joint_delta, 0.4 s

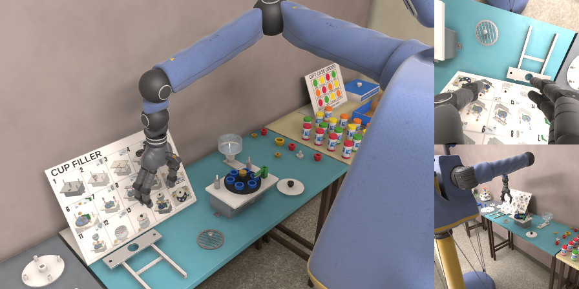R joints 100 6 -108 96 -70 5 80, 710 159 203, 4 3 -100, -18 98 2, 92, tips 0 -58 177, 15 56 178, -15 56 178. Torso joints 797. Base. Camera -128 696 961, 62 -59 -52, -69 -72 -1

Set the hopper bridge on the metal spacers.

R504391474383520551541501t500500500i500500500m500500500 T498 B500500500
